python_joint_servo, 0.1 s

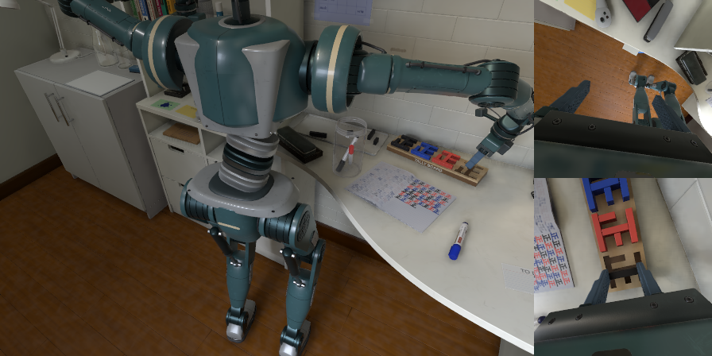R joints 74 75 -114 54 134 -60 -106, 386 -597 63, 13 30 -94, 92 -40 0, 47. L joints 0 112 14 127 -64 87 -140, 313 337 354, 0 0 -100, 0 -100 0, 110. Torso joints 415. Base. Camera -684 -364 756, 71 33 -63, 38 -92 -5
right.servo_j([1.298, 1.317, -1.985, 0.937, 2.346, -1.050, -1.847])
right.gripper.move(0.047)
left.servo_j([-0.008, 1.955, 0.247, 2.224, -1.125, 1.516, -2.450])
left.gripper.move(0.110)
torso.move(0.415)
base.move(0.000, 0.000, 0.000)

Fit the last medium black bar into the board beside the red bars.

right.servo_j([1.270, 1.301, -1.980, 0.916, 2.368, -1.040, -1.865])
right.gripper.move(0.037)
